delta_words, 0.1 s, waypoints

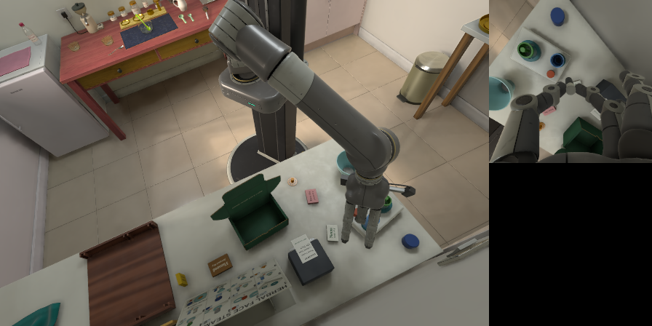R 247 743 270, 15 98 -14, -44 -6 -90, 13, tips 0 -19 176, 30 94 176, 0 17 178, -30 101 174. Base. Camera 951, -13 84 53, 99 15 0

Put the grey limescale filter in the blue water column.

R right 45 down 5 away 5 cw 9 close 13t500513495i500500500m500480492r500506495
